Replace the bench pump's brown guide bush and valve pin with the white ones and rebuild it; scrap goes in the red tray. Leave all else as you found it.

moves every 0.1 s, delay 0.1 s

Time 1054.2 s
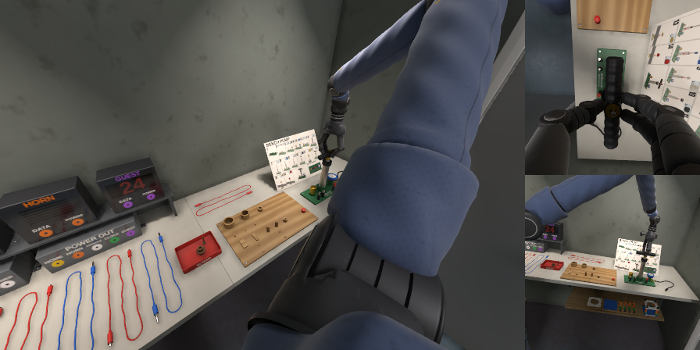C533 R591610476500600500441500581027t500475676i515524678m485525677e598472371 E443533

R492468493t500491500i500509500m500508500e491486494
R483466487m500507501
R471473481t500494500
R462486476t500497500
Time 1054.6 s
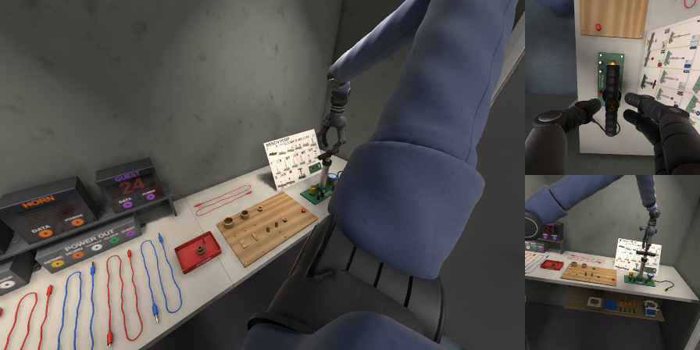C533 R585598472500600500441500581042t500467677i515532678m485532678e596464364 E443533

R462501472
R467511471m500501500e505501497
R473522471e508507501
R479531471e511513505
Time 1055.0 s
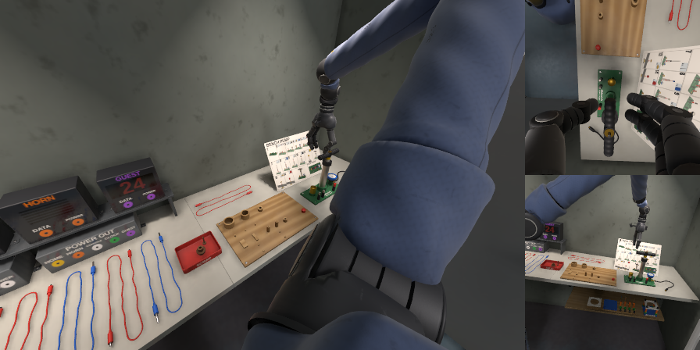C533 R570600461501600500441500581045t500465677i515533678m485533678e598463361 E443533

R484537472e513517508
R487539473e512518509
R489540474
R491540475
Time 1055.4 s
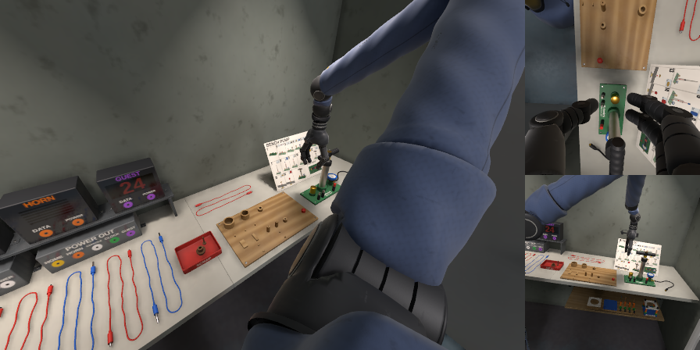C533 R563617449500600500441500581046t500465677i515533678m485533678e603469363 E443533

R492540476
R492541476
R493542476e504522516
R494541477
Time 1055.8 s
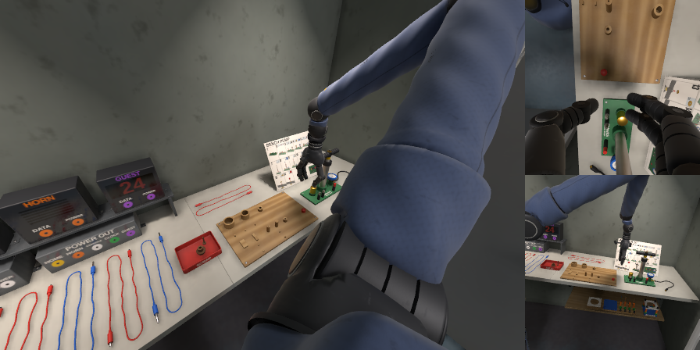C533 R559636439500600500441500581046t500465677i515533678m485533678e606477369 E443533

R495540478
R495537480
R497529484
R498520489
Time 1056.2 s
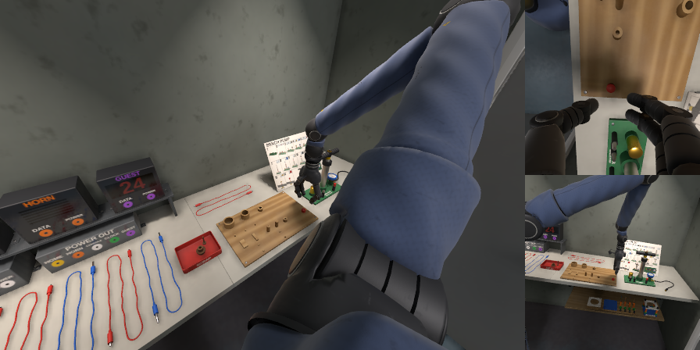C533 R557654430500600500441500581046t500465677i515533678m485533678e608486374 E443533

R499509493
hold
R500498499
hold
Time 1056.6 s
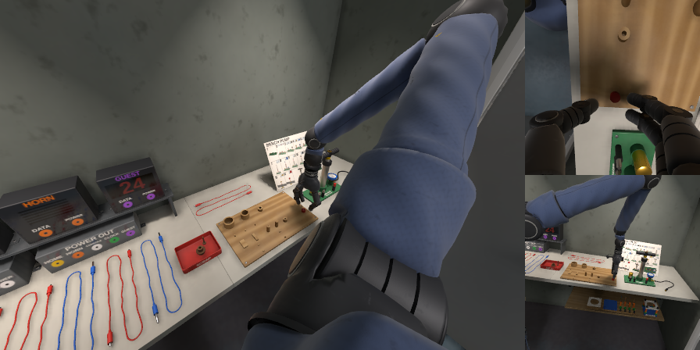C533 R557658428500600500441500581046t500465677i515533678m485533678e608488375 E443533

hold
hold
R500508499t500505500i500495500m500495500
R499517500
R499519500t500505500m500495500
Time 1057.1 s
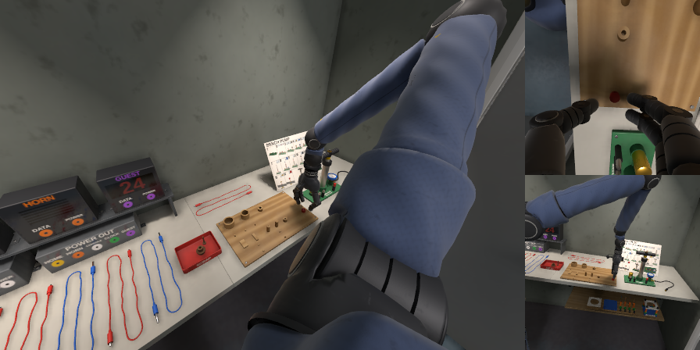C533 R556661428500600500441500581042t500467677i515531678m485532678e608491378 E443533

R500516499
R500508498t500505499i500496499m500496499
Rt500502500i500499500m500499500
R500498498t500499500
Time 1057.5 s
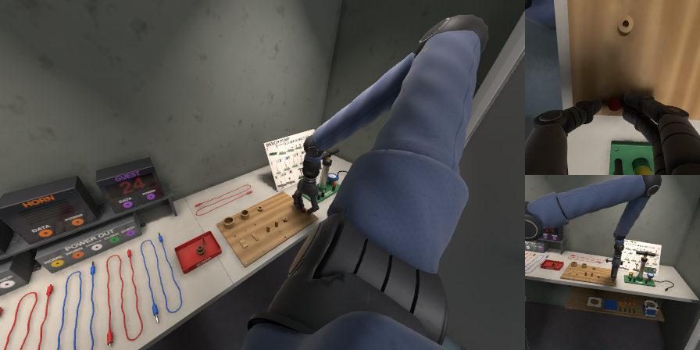C533 R556667428500600500441500581033t500472676i515527678m485527678e608494380 E443533

Rt500498500
hold
hold
Rt500504500i500496500m500495500
R501498499
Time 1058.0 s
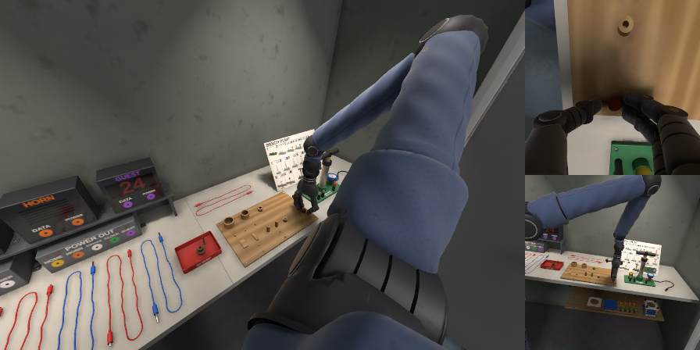C533 R556667428500600500441500581034t500471676i515527678m485527678e608495380 E443533

Ri500495500m500495500
Rt500504500i500496500m500495500
Rt500504500i500496500m500495500
Rt500504500i500496500m500495500
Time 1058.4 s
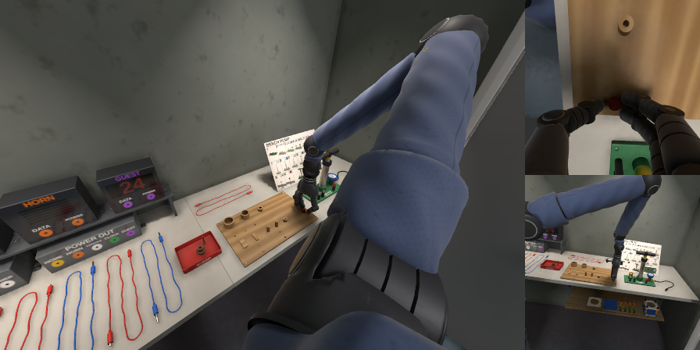C533 R556667428500600500441500581023t500476676i515522678m485521678e608495380 E443533

Rt500504500i500496500m500495500
Rt500504500i500496500m500495500
Rt500504500i500496500m500495500
Rt500504500i500495500m500495500
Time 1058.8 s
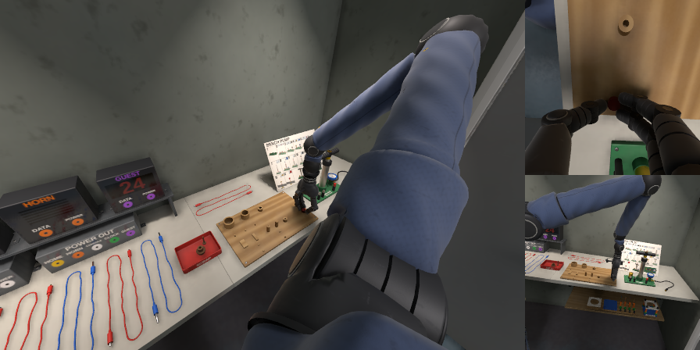C533 R556667428500600500441500581014t500481676i515518678m485516678e608495380 E443533

Rt500499500i500499500m500499500
Rt500502499i500498499m500498499
Rt500506498i500496498m500496498
Rt500508497i500495498m500495498
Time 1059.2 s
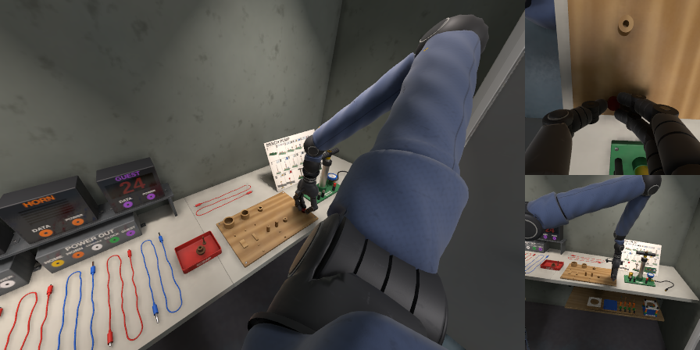C533 R556666428500600500441500581012t500481676i515516678m485514678e608495380 E443533

R500495499
R500488499t500507497i500494498m500495498
R500480498
R500475498
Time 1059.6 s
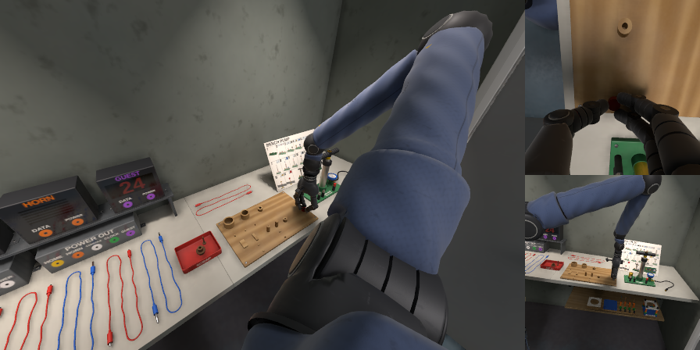C533 R556662428500600500441500581010t500482676i515516678m485513678e608491377 E443533

R500476498m500495498
R500480499
R500487500e498494498
hold
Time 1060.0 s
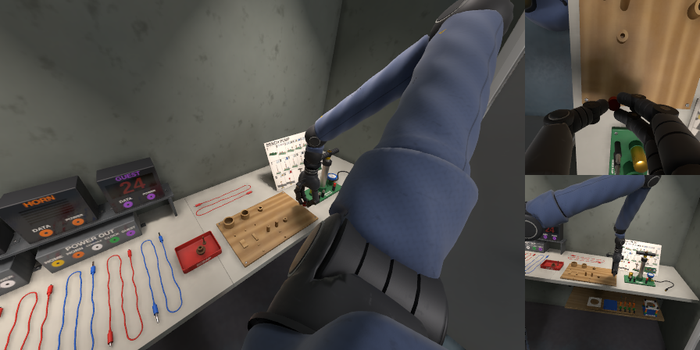C533 R556654428500600500441500581010t500482676i515516678m485513678e608486374 E443533

R500498499
hold
hold
R502488504
R504476511501499500500
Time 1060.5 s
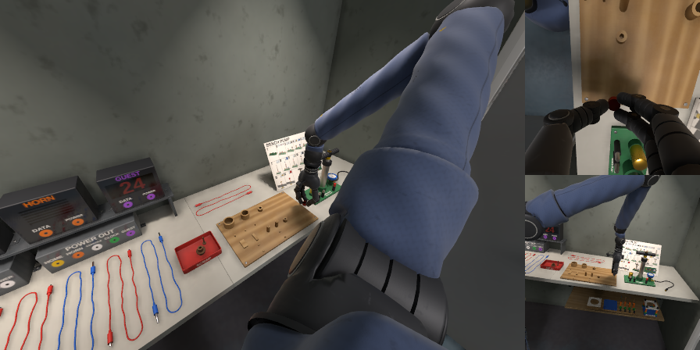C533 R556654428500600500441500581010t500482676i515516678m485513678e608485373 E443533

R505464517
R506457521500500500500
R508455524
R510455525e493483491
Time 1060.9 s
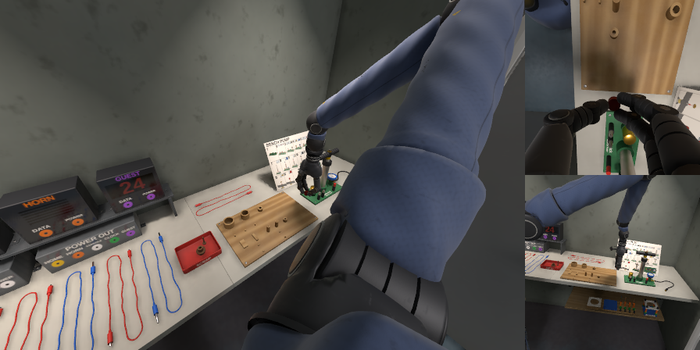C533 R559638437500600500440500580010t500482676i515516678m485513678e607476367 E443533

R511455525e491483493
R513455525e491485494
R515456525e491487496
R517457526e490489498
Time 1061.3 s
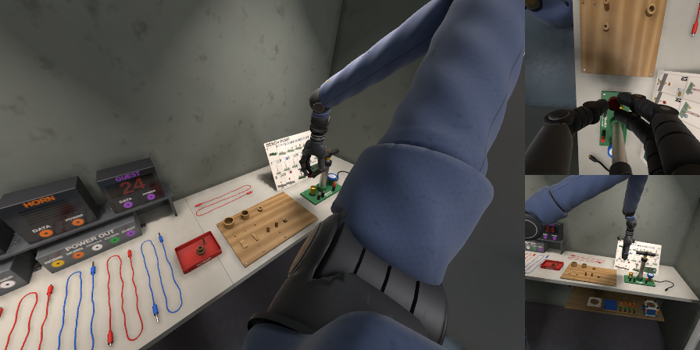C533 R564619449500600500440500580010t500482676i515516678m485513678e603468363 E443533

R520459526e488491500
R523461526e487493502
R526463527e487495505
R529466527e487496507
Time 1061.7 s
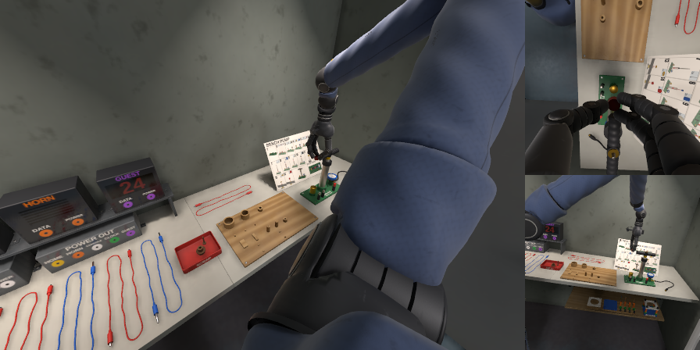C533 R573601462500600500440500580010t500482676i515516678m485513678e598463361 E443533

R532471525
R534476522
R529483517
R521489511
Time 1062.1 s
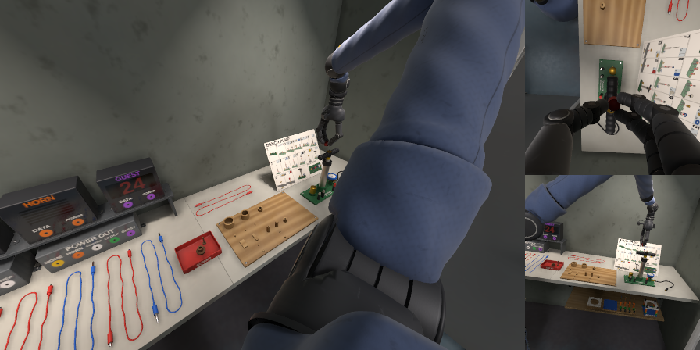C533 R587590473500600500441500580010t500482676i515516678m485513678e594462363 E443533

R511494505
R504497500
hold
hold
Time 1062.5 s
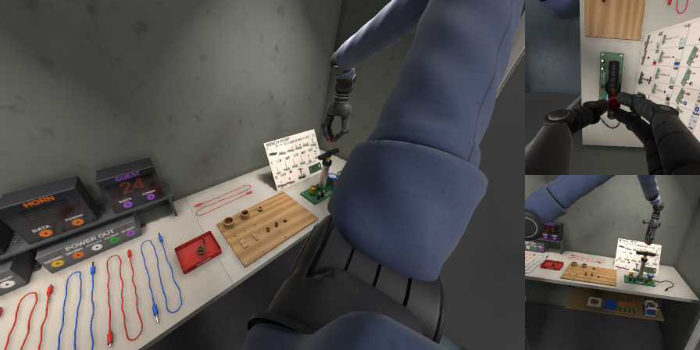C533 R591588475500600500440500580010t500482676i515516678m485513678e594462364 E443533

R500508499
R500518500
R500522500
R500520499
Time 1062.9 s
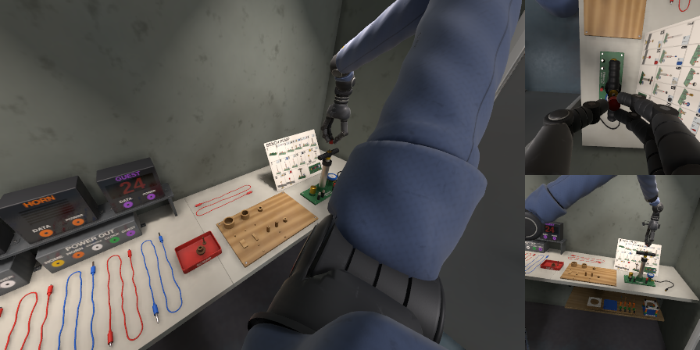C533 R591594476500600500441500580010t500482676i515516678m485513678e596466366 E443533

R500514498e501511510
R500507497
R500503497
R500502498
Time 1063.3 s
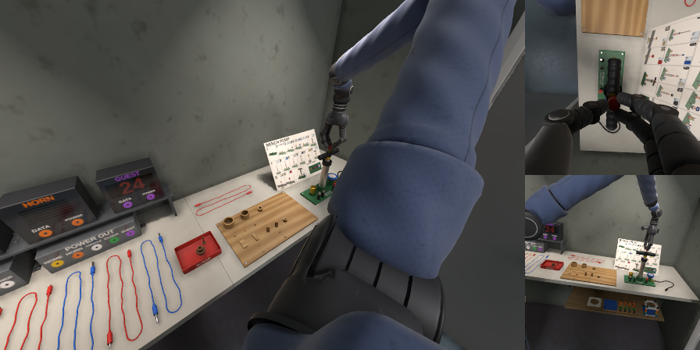C533 R591600476500600500440500580010t500482676i515516678m485513678e596467367 E443533

R501501499
hold
hold
hold
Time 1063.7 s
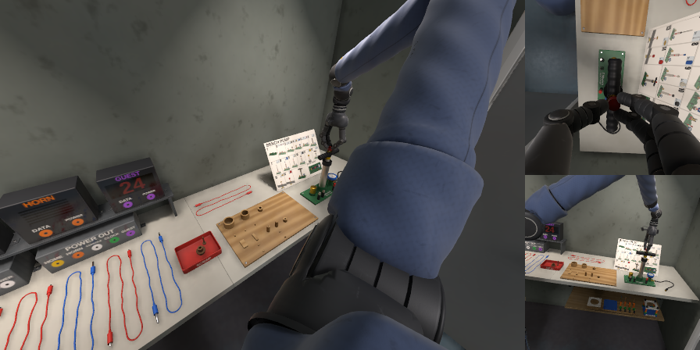C533 R591601476500600500440500580010t500482676i515516678m485513678e596468367 E443533

R500502498t500509497i500491497m500493498
R500506498t500518493i500485494m500487495
R500509499t500526487i500478490m500480491
R500509499t500526487
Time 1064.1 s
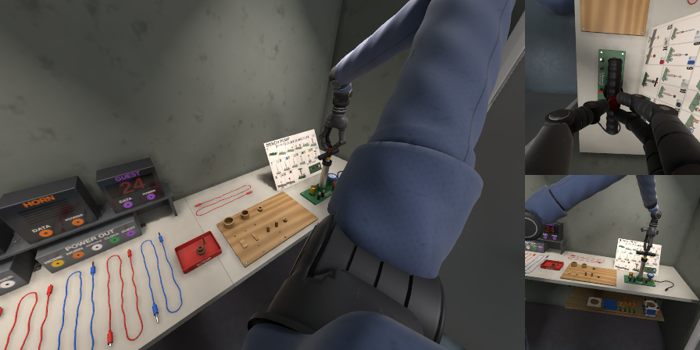C533 R591603476500600501441500580007t500484676i515515677m485512677e597469368 E443533

R500511498t500526487
R500514499m500481491
R500513499
R500513499
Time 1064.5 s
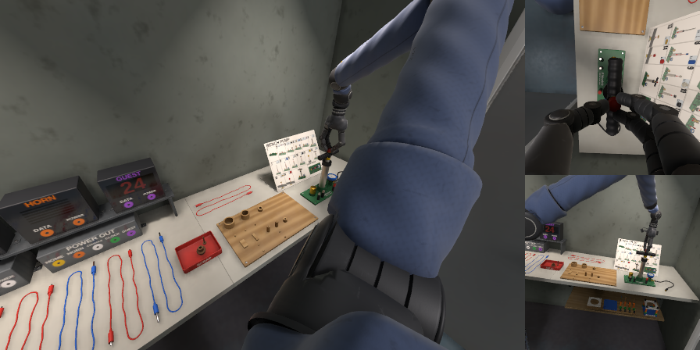C533 R591604477500600501441499580006t500484675i515515677m485511676e598470370 E443533

hold
hold
R499506499
R499499498
R499494498
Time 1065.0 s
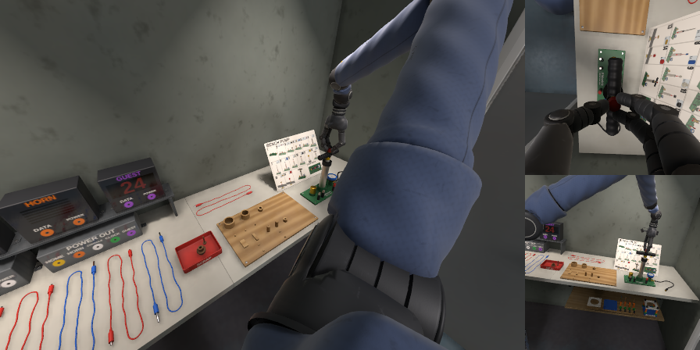C533 R591603477500600500440500580006t500484675i515515677m485511676e598470370 E443533

R499489498
R499489498
hold
hold
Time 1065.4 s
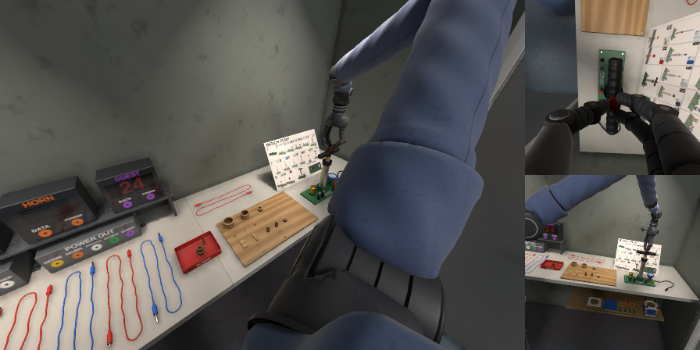C533 R591601476500600500440500580007t500484675i515515677m485511677e597468367 E443533

hold
hold
R500502499
R500506498
R500504498
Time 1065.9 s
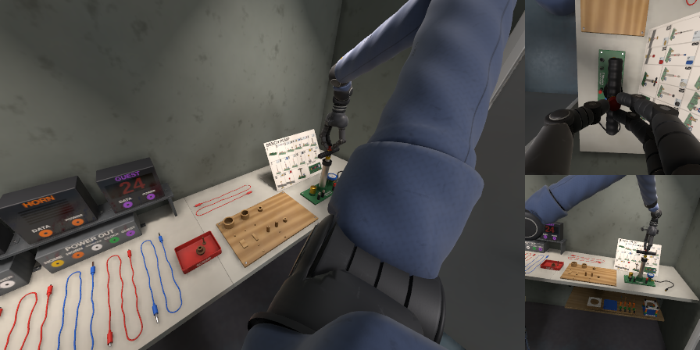C533 R591602476500600500440500580007t500484675i515515677m485511677e597469368 E443533

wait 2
Rt500519491i500484494m500485494
Rt500507497i500494498m500495498
Rt500499500i500501500m500501500
Rt500498500i500502500m500502500
Rt500497500i500503500m500503500
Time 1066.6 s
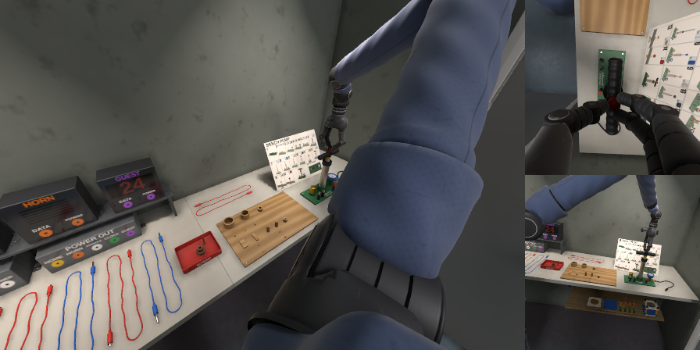C533 R591603476500600500440500580011t500482676i515517677m485513677e598469368 E443533

Rt500496500i500504500m500504500
Rt500486500i500514500m500518500
Rt500479501i500524500m500529500
Rt500474501i500527501m500531501
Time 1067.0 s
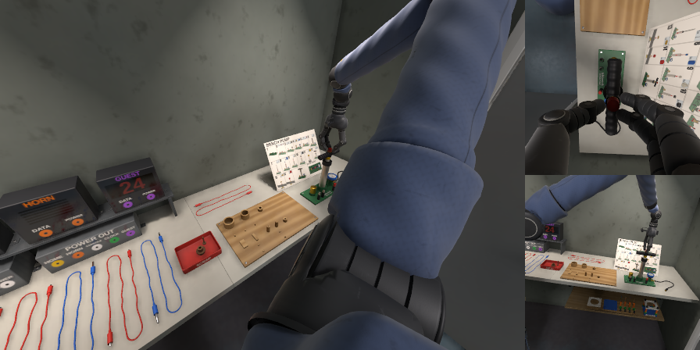C533 R591603476500600500440500580036t500470676i515529678m485527677e598469368 E443533

Rt500473501i500528501m500529501
Rt500472500i500527500m500527500
Rt500472500i500527500m500527500
Rt500471499i500527499m500527499
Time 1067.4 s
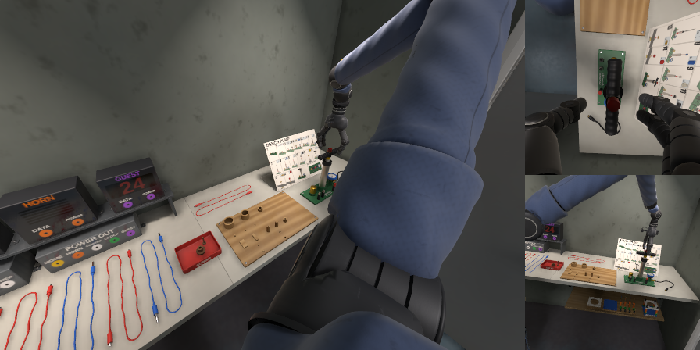C533 R591603476500600500440500580103t500436677i515562679m485561678e598469368 E443533

Rt500470499i500528500m500527500
Rt500482500i500519500m500515501
Ri500511499m500512499
Rt500498500m500505500
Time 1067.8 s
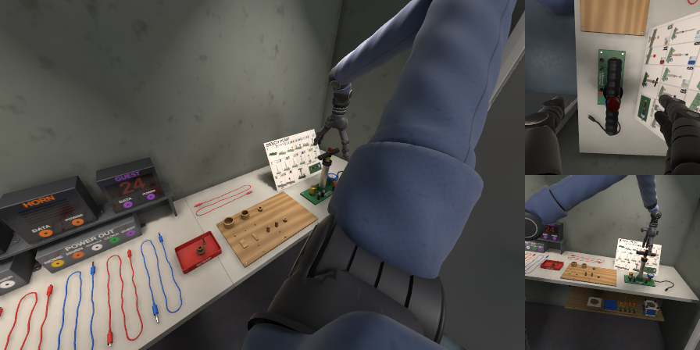C533 R591603476500600500440500580152t500409677i515590678m485587679e598469368 E443533

hold
hold
hold
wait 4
R500496499
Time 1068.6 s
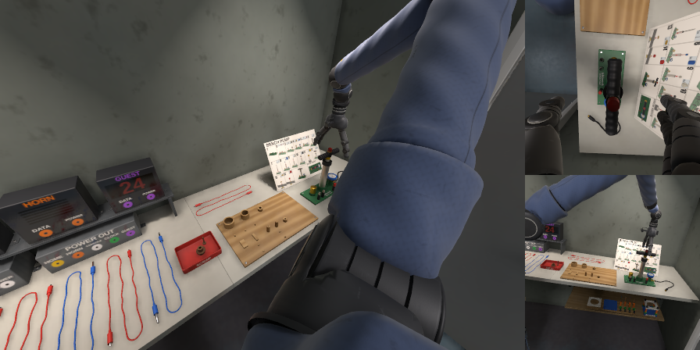C533 R591603476500600500440500580152t500408677i515591678m485591678e598469368 E443533

R500488498
R500478497e492494500
R500466495e489487496
R498458491
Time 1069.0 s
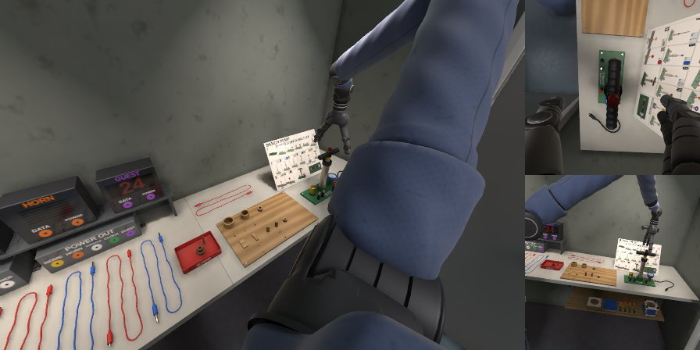C533 R591594475500600500441500580152t500408677i515591678m485591678e595464365 E443533

R495459481
R493464472
R492468464
R490473461e510487472
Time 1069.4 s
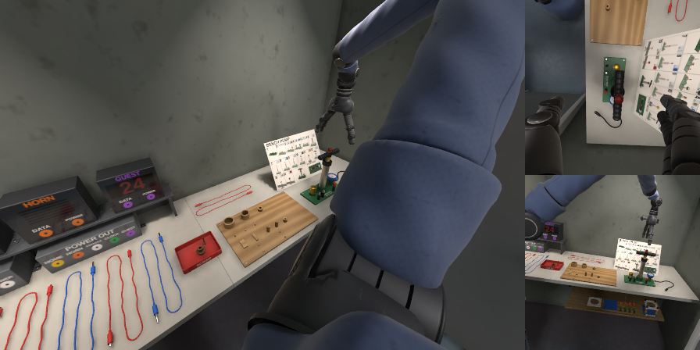C533 R588578464500600501441499580152t500408677i515591678m485591678e596454352 E443533

R490475459e525499473
R490476459e537511476
R491476461e540518480
R491478464e530515484
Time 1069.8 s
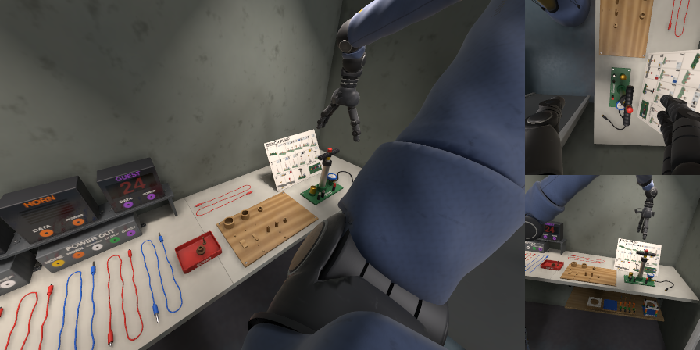C533 R584568448500600502440499580152t500408677i515591678m485591678e611456338 E443533

R492483471e514506488
R493488480
R495493490
R498497497
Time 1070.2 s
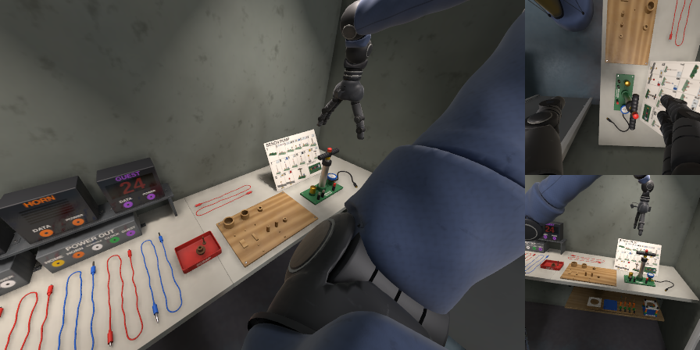C533 R581562439500600501440499580152t500408677i515591678m485591678e615456331 E443533

hold
hold
hold
hold
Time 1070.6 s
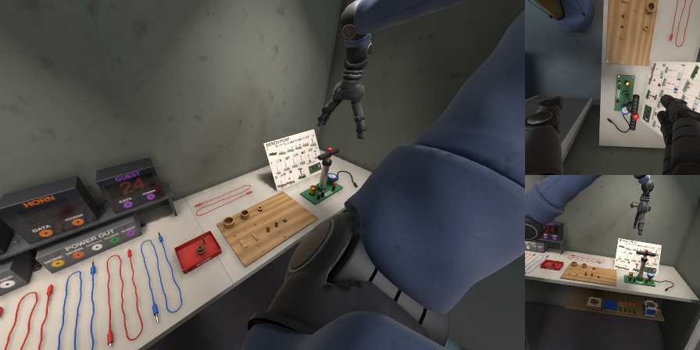C533 R581563439500600500440500580152t500408677i515591678m485591678e615456331 E443533

hold
hold
hold
hold
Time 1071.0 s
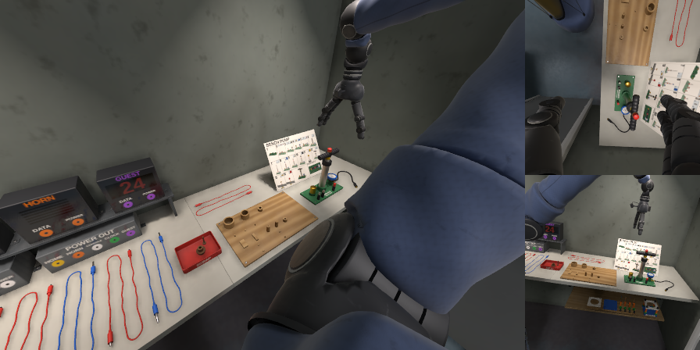C533 R581563439500600500440500580152t500408677i515591678m485591678e615456332 E443533

hold
hold
hold
hold
